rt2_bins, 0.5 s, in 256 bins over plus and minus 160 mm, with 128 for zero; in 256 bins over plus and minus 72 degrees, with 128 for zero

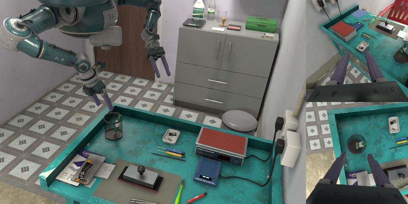R 212 -235 881, 14 35 -93, 97 -25 6, 60. L 365 52 926, 58 -58 -57, -71 -71 0, 42. Camera 718 -1080 1497, -28 80 -52, 93 35 4

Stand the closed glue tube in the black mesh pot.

0 124 122 132 133 123 128 63 128 128 128 128 128 128 121
